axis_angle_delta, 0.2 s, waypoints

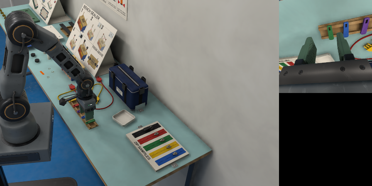R 339 79 86, 0 0 -100, -38 92 0, 46. Base. Camera 353 -998 1042, 16 77 -61, 98 -17 5

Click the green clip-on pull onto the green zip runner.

position: -0.7 0.8 -1.6; rotation: 0.96 -0.03 0.29 0.4
